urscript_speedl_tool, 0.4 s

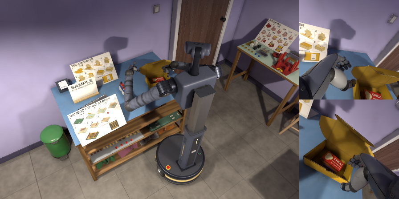R 165 1410 1630, -4 100 0, -35 -2 94, 64, tips 15 7 125, 21 86 125, 4 86 126, -12 86 122, -27 89 109. L -118 1322 1603, 62 59 52, 64 0 -77, 40, tips 15 -19 124, 21 -74 125, 4 -75 125, -13 -75 122, -27 -77 109. Base. Camera 2397, 0 74 67, 100 0 0

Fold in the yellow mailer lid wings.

speedl(in_tool([-0.113, 0.041, -0.069, -0.10, 0.59, 0.19]), a=5) # right
rq_move(85) # right
set_thumb([0.000, 0.000, 0.000]) # right
set_index([0.000, 0.000, 0.000]) # right
set_middle([0.000, 0.000, 0.000]) # right
set_ring([0.000, 0.000, 0.000]) # right
set_little([0.000, 0.000, 0.000]) # right
speedl(in_tool([-0.029, -0.123, 0.092, 0.03, 0.04, -0.02]), a=5) # left
rq_move(149) # left
set_thumb([0.000, 0.000, 0.000]) # left
set_index([0.000, 0.000, 0.000]) # left
set_middle([0.000, 0.000, 0.000]) # left
set_ring([0.000, 0.000, 0.000]) # left
set_little([0.000, 0.000, 0.000]) # left
set_base([0.000, 0.000, 0.000])
